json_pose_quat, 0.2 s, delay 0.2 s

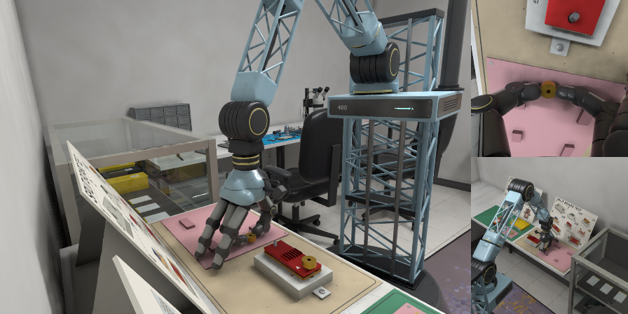R 752 32 6, 1 0 -100, 100 0 1, 19, tips 0 -24 157, 30 119 161, 0 19 159, -30 118 162. Camera 1173 480 357, -64 -73 -24, -74 67 -6
{"arm": {"position": [0.752, 0.032, 0.006], "rotation": [0.002, 0.707, 0.707, 0.003], "gripper": 0.019, "thumb": [0.000, -0.024, 0.157], "index": [0.030, 0.119, 0.161], "middle": [0.000, 0.019, 0.159], "ring": [-0.030, 0.118, 0.162]}}

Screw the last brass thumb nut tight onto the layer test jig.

{"arm": {"position": [0.752, 0.032, 0.024], "gripper": 0.004, "thumb": [0.000, -0.018, 0.155], "index": [0.030, 0.106, 0.170], "middle": [0.000, 0.010, 0.156], "ring": [-0.030, 0.106, 0.171]}}
